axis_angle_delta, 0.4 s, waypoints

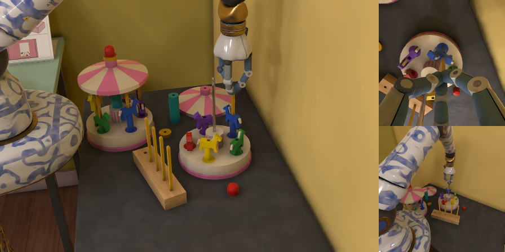R 607 74 183, 0 0 -100, 48 -88 0, 0, tips 0 -4 145, 7 2 147, -6 2 147. Base. Camera 339 -945 759, 12 83 -55, 98 -18 -4

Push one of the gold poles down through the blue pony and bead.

position: 0.0 0.0 -1.4; rotation: 0.15 -0.98 -0.12 0.2; gripper: 0.0; thumb: 0.0 0.4 -0.2; index: -1.0 -0.3 -0.5; middle: 1.1 -0.3 -0.6
base: 0.0 0.0 0.0
